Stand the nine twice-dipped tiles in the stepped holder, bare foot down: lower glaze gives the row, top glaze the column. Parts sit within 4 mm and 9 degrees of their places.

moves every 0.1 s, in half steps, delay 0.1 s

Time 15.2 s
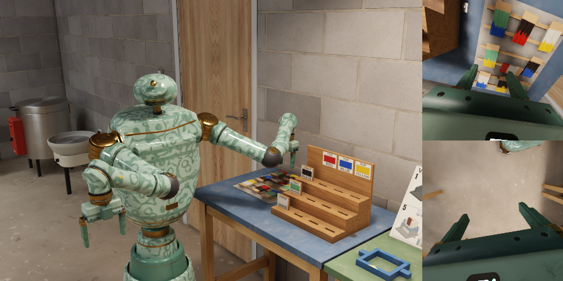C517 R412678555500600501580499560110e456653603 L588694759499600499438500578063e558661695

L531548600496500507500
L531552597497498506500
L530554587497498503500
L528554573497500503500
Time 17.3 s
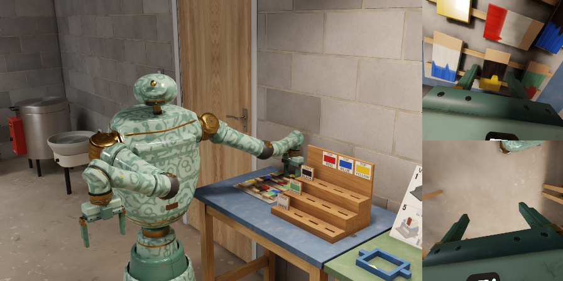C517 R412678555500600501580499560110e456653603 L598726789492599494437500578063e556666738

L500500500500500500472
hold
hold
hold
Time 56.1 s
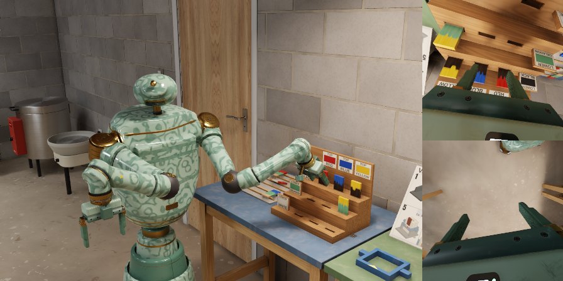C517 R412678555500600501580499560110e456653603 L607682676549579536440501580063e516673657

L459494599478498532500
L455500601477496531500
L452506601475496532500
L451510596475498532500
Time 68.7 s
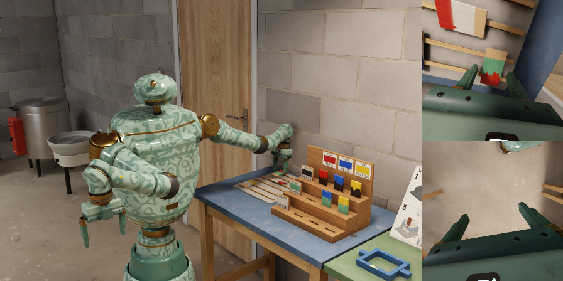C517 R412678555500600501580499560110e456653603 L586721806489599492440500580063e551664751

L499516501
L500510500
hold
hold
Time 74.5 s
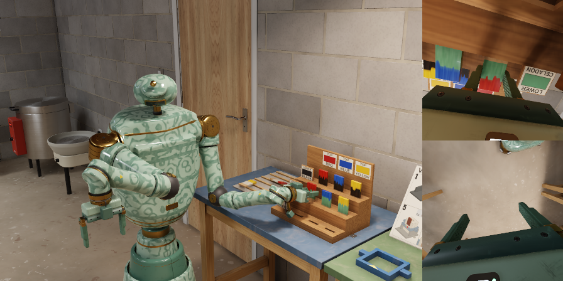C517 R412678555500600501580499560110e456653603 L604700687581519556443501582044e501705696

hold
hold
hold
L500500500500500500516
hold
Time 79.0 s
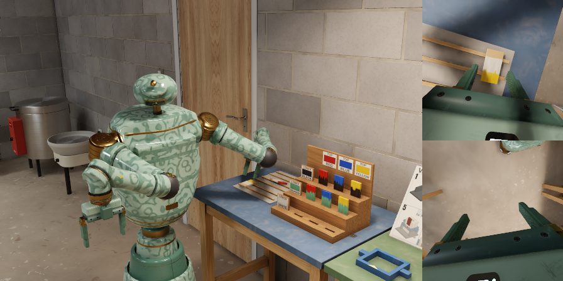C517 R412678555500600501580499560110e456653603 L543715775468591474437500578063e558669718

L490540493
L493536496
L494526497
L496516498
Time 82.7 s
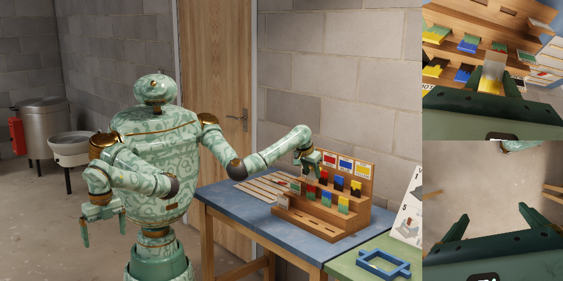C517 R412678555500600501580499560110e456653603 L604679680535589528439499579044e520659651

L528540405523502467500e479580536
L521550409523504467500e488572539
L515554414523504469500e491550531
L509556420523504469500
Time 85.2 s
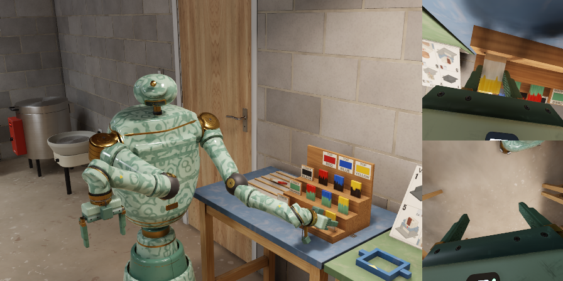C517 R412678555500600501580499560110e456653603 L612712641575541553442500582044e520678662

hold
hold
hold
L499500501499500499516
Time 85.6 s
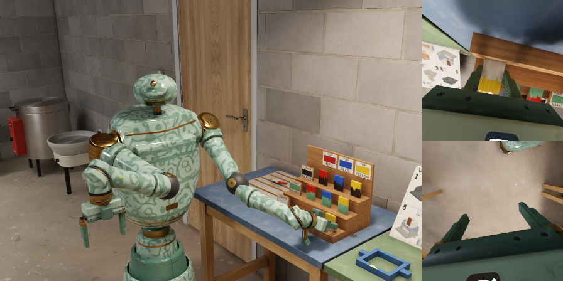C517 R412678555500600501580499560110e456653603 L612714641575541552442500582044e521677662

hold
hold
hold
L493492498501500501503
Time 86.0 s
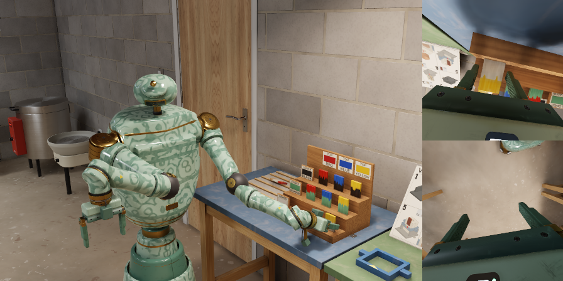C517 R412678555500600501580499560110e456653603 L612714641575541552442501582060e521678663

L479482492
L462470495497500506500
L448458506493500510500
L444452528491500514500e430538508
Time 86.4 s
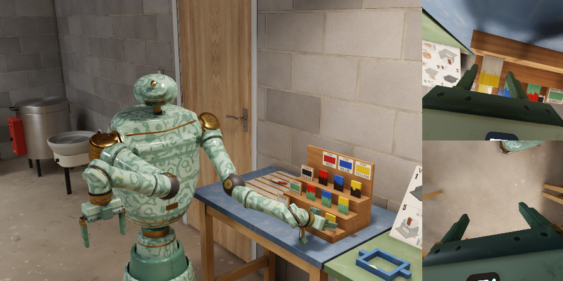C517 R412678555500600501580499560110e456653603 L608711640574542552443500582063e516680661

L445452550488500519500e446542524
L449456565485500522500e462542533
L453458578484500524500e475538535
L458460587482500525500e491532534
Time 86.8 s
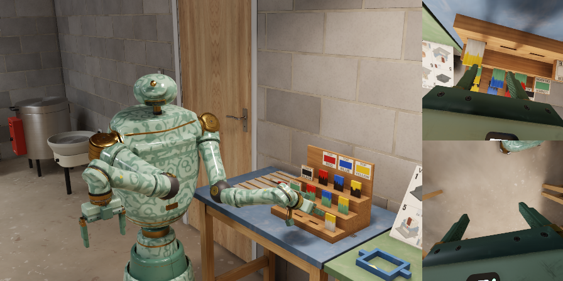C517 R412678555500600501580499560110e456653603 L596701648568556547443500582063e503688665

L464462592484500526500e503524533
L468466597485500525500e511516526
L471470600485500525500e512504510
L475472601485500525500e513494493
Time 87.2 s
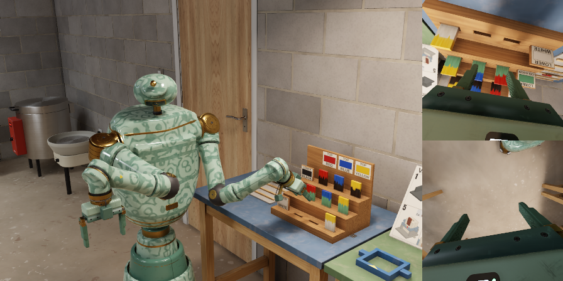C517 R412678555500600501580499560110e456653603 L588694667558573538445500583063e502694672

L478476601484500524500e520484484
L480480604485500522500
L485484606487500524500
L489488607488500522500
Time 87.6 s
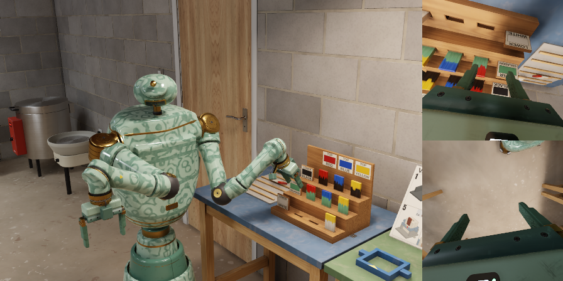C517 R412678555500600501580499560110e456653603 L584689688545585528446501584063e506691670

L494492607487500521500
L497496607487500521500
L501500606487500521500e593444502
L507504606488500519500e596436511
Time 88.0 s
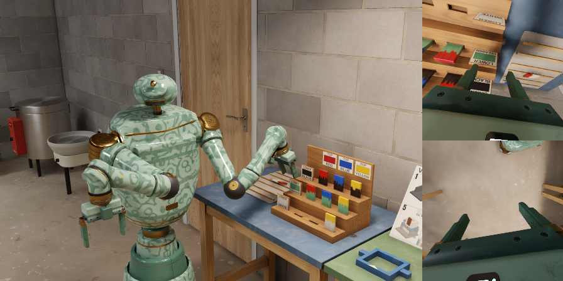C517 R412678555500600501580499560110e456653603 L582687707533592520446501584063e521683668

L511510605488502519500e598440531
L519516604488502519500e593450552
L524522601490500518500e584466572
L531526597491500517500
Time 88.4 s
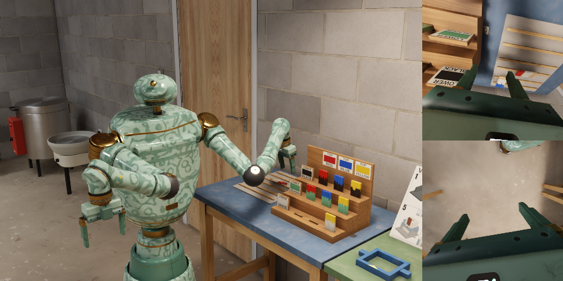C517 R412678555500600501580499560110e456653603 L585690732518598510447501585063e541671674

L539532593491500517500
L547536588490500515500
L554540583491500514500
L560544578493500513500
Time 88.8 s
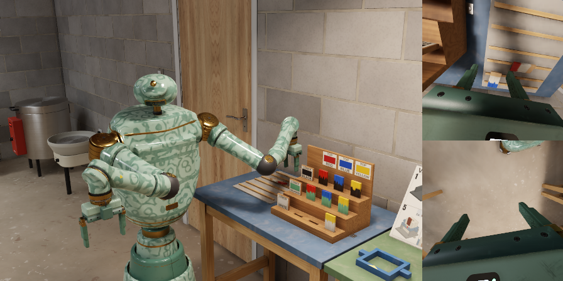C517 R412678555500600501580499560110e456653603 L593696751505600503448500585063e554667692

L562550571493500510500
L559552562494498508500
L554550551497498506500
L542542535497500503500
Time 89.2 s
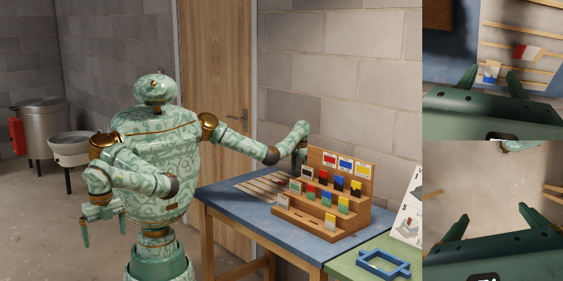C517 R412678555500600501580499560110e456653603 L605707765496600498447500585063e560665714

L525532520
L512518510
L504508504
L503502503
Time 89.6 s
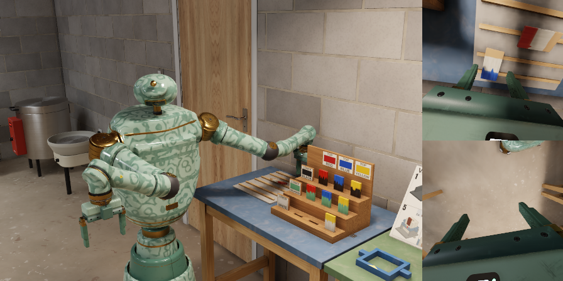C517 R412678555500600501580499560110e456653603 L611714770494600496447500585063e560664725

hold
hold
hold
L500518497
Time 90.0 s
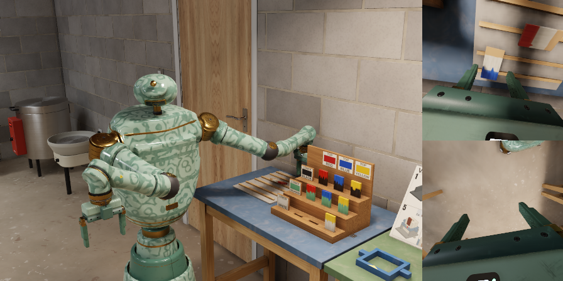C517 R412678555500600501580499560110e456653603 L611714771494600496447500585063e560664726

L500538497
L500546497e487524515
L501540499
L500530500
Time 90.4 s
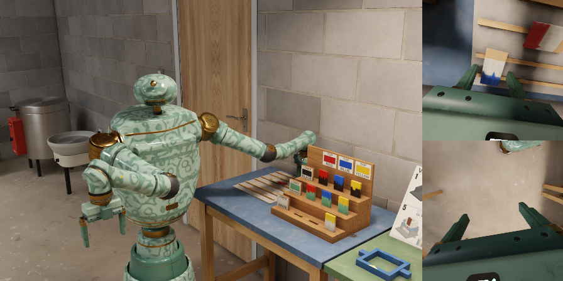C517 R412678555500600501580499560110e456653603 L612722770494600496447500585063e558667727

L500518500
hold
hold
L499500501500500500472
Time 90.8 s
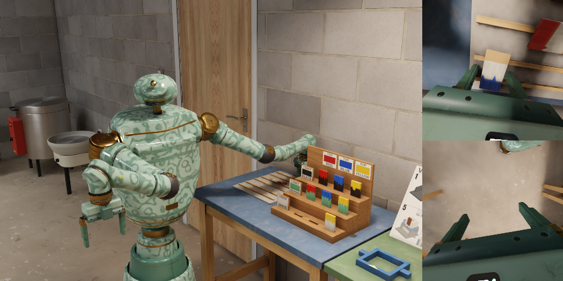C517 R412678555500600501580499560110e456653603 L612725770494600496447500585063e557668729

hold
hold
L500498500
L499496499
L492484494
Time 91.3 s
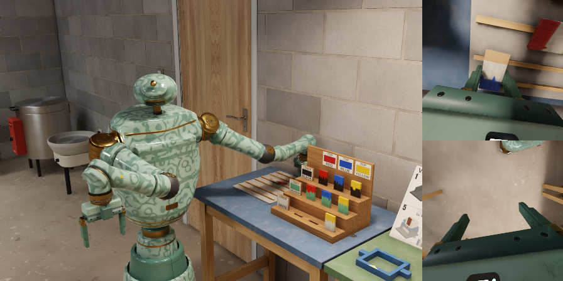C517 R412678555500600501580499560110e456653603 L612726770494600496447500585044e557669729

L479472487500498500500
L453468468500496500500
L425474450501494501500
L412494440500492503500
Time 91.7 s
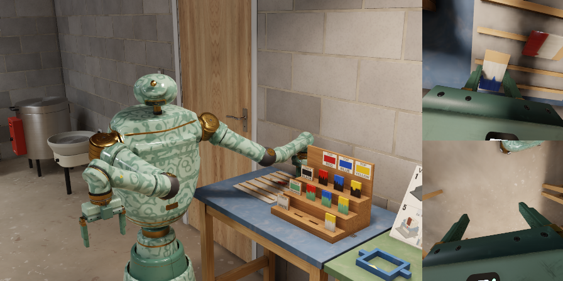C517 R412678555500600501580499560110e456653603 L607721767495600496446501584044e557671720

L415512443498492504500
L437524457
L462528475500498503500
L482522490
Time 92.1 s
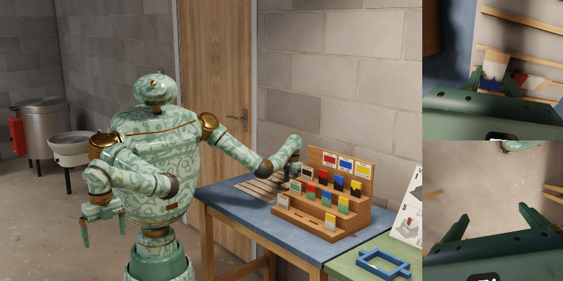C517 R412678555500600501580499560110e456653603 L591722756495600496442500582044e551677702

L494514497500498500513
L499506499
hold
hold
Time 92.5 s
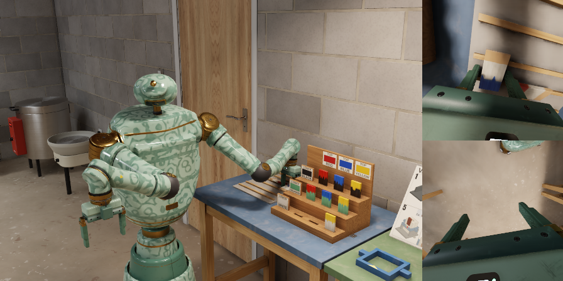C517 R412678555500600501580499560110e456653603 L589725755495600496441500581057e548680700

L499500501499500501500
L500498500493500510500
L500496500485500519500
L500496500481500526500
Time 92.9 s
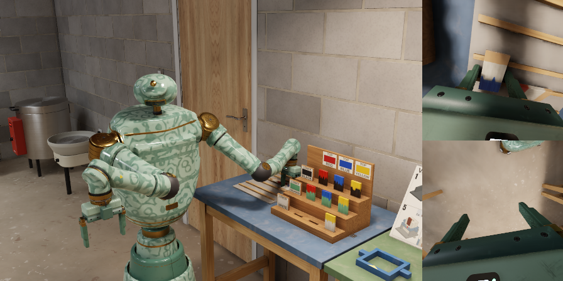C517 R412678555500600501580499560110e456653603 L589725754492600494441500581057e550678701

L499496499479502528500
L499496499481500524500
L499496499485500517500
L499496501
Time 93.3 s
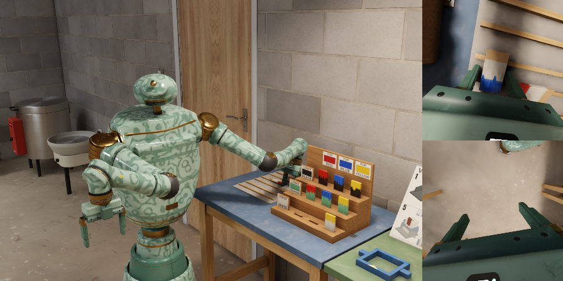C517 R412678555500600501580499560110e456653603 L589725754474595481441500581057e557670710

hold
L500498500500500500500
hold
hold
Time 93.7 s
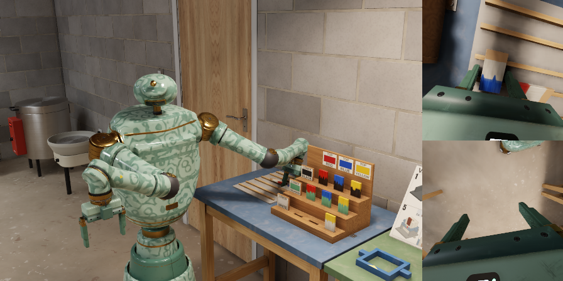C517 R412678555500600501580499560110e456653603 L589725754470593478442500581057e558668712

L499500501500500500478
hold
hold
hold
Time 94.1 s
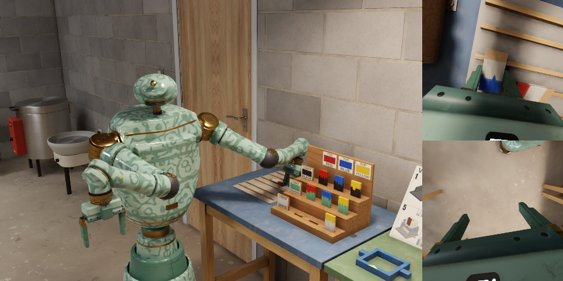C517 R412678555500600501580499560110e456653603 L589725754470593478442500581044e558668712

L500496500
L499480499
L497458497501500499500
L493430490506500494500
L489410477509500489500
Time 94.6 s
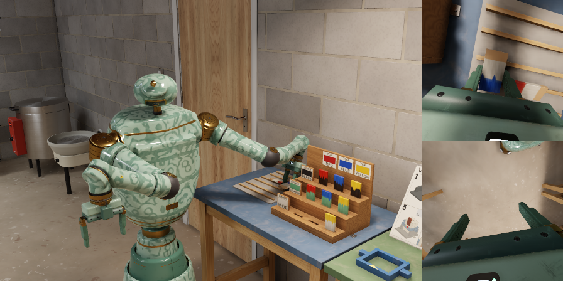C517 R412678555500600501580499560110e456653603 L588719754471593479441500581044e559666710

L485404464512500483500e502456415
L483406456516500479500e491460406
L483412447519500476500e480466400
L486418439519500474500e464476399
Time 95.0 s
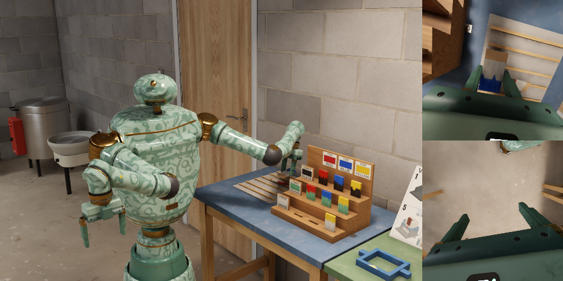C517 R412678555500600501580499560110e456653603 L586699746485598489441500581044e559658694

L491428429521502472500e452490403
L498436422522500471500
L505448415522500471500
L511458410522500471500
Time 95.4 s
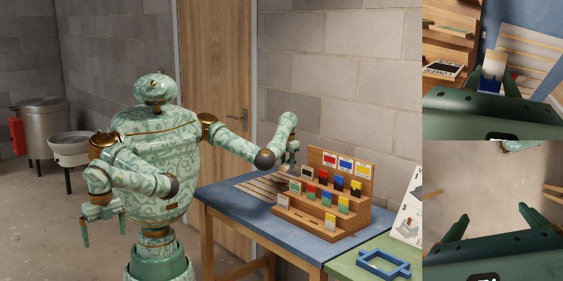C517 R412678555500600501580499560110e456653603 L584685731506600504441500581044e549656673

L515472406522500471500
L521482403522502468500e402554449
L525494402522502468500e400570471
L528504402523502469500e404572489
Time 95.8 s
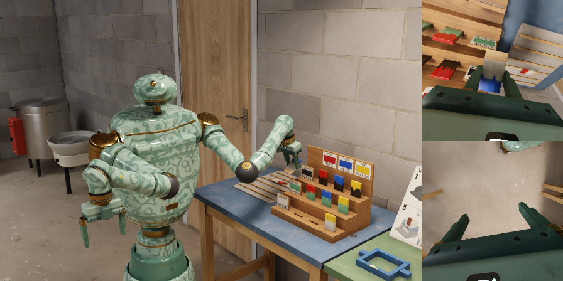C517 R412678555500600501580499560110e456653603 L588679711528594520442500581044e530663659

L528514402521500469500e409570503
L527522403521500469500e424576525
L525530404521502469500e442584549
L524538406521502469500e462582564
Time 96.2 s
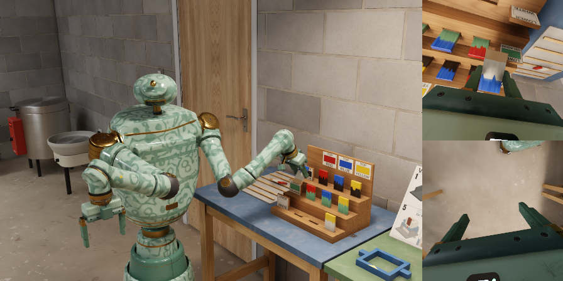C517 R412678555500600501580499560110e456653603 L593682690547581534442500581044e512678659

L519546410521502469500e474566563
L516550413521500472500e480544546
L513550418519500474500
L512550428518500475500
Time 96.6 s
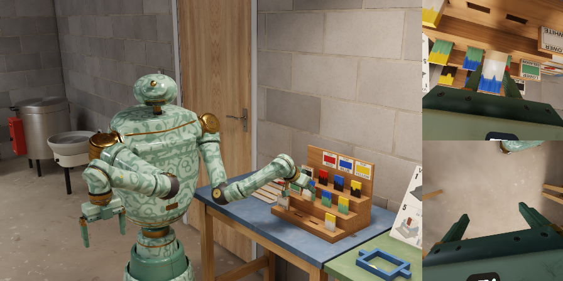C517 R412678555500600501580499560110e456653603 L597692670562564545442500581044e505692670

L510548444515502478500
L508542459512502483500
L506532475509500489500
L505526487504500493500
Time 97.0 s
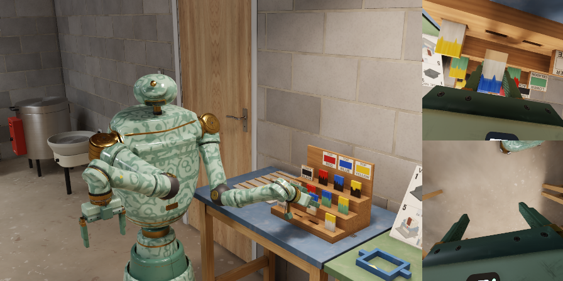C517 R412678555500600501580499560110e456653603 L598701659571550550442500581044e504694673

L503518494503500497500
L501512499501500499500
L501506501
hold
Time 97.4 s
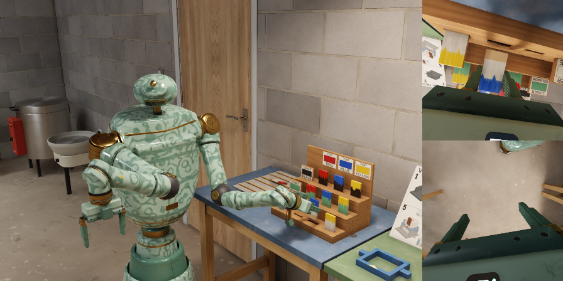C517 R412678555500600501580499560110e456653603 L599705657572547551442500581044e505694674

hold
hold
L501504504506500492500
L504510507510502485500
L504520504509502486500
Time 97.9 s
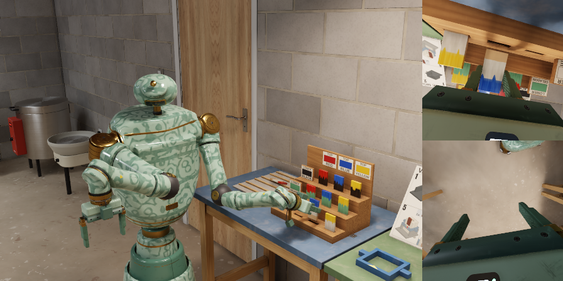C517 R412678555500600501580499560110e456653603 L599706658573545552442500581044e505695675

L503526503506502492500
L500528503
L499526501
L500524503
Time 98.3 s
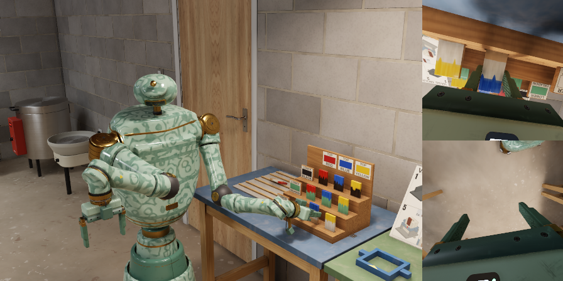C517 R412678555500600501580499560110e456653603 L600710658576537553443500582044e505697678

L501514501
hold
L501500501
hold
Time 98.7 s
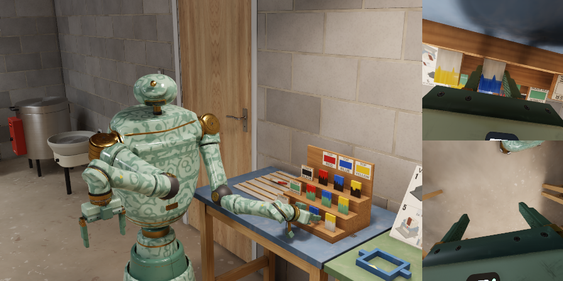C517 R412678555500600501580499560110e456653603 L600714658576538553443500582044e505697679

hold
L501500501499500499516
hold
hold
hold
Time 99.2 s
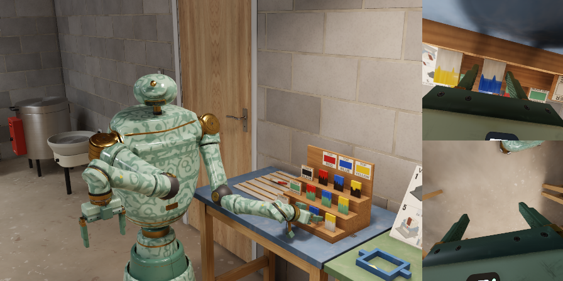C517 R412678555500600501580499560110e456653603 L600714658576538553443501582060e505697679

L490492496501500499503
L475480488501500501500
L462458492498500504500
L453434506496502507500e465506500
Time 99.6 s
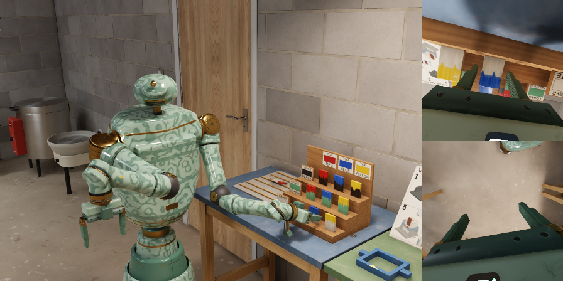C517 R412678555500600501580499560110e456653603 L597712657576538553443500582063e504697678

L458422534493502510500e475514518
L473424562490502515500e488514522
L488434583488502519500
L493444595487500521500
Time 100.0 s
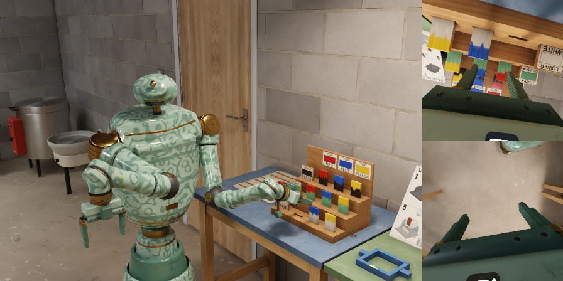C517 R412678555500600501580499560110e456653603 L590697665574548548445500583063e498699680

L495454602485498522500
L494462605484496524500
L493472609484496524500e530488485
L491480610482496525500e540484484
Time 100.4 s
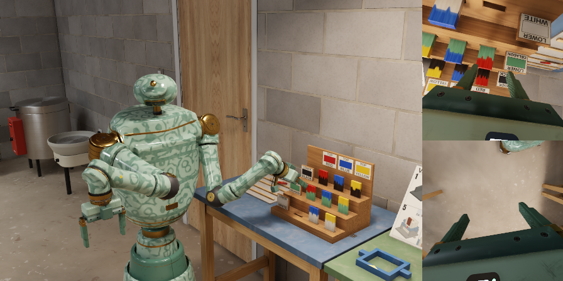C517 R412678555500600501580499560110e456653603 L589688686564564543444500583063e499699679

L489490613481494526500e550476480
L487498611481494526500e559470480
L484506611482494525500e567468483
L483512610482494525500e575462486
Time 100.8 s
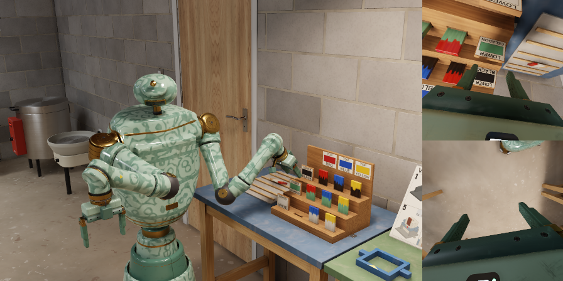C517 R412678555500600501580499560110e456653603 L587686707552578536442501582063e509694676

L482520608481496526500e582460499
L480524607481496526500
L480528607482496525535
L482532606482498525500
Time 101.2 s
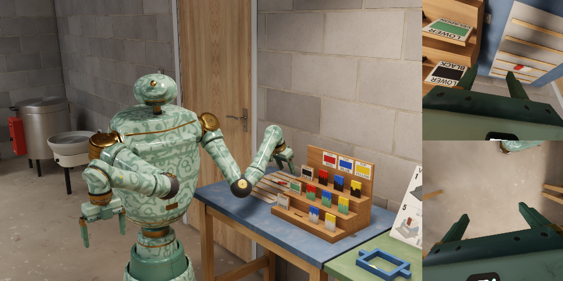C517 R412678555500600501580499560110e456653603 L583691732533591524440500580063e526687676

L482534606481498524500
L483536604482498522500
L485540603484500524500
L489542602484502524500
